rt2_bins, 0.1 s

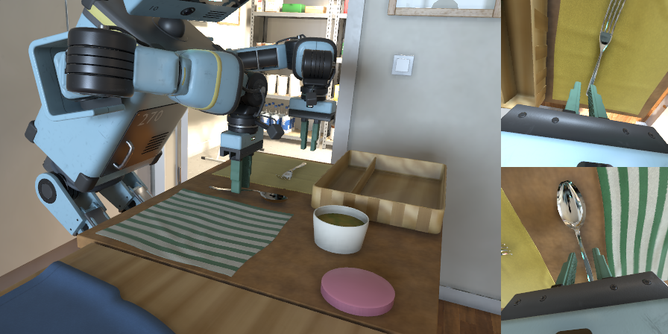R 441 -183 824, 0 0 -100, -6 -100 0, 30. L 517 79 867, -1 0 -100, -100 3 1, 15. Base. Camera 785 -975 1129, -36 89 -29, 92 39 5

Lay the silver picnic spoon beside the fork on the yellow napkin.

0 128 128 125 128 128 128 185 139 143 130 128 128 128 173 128 128 128
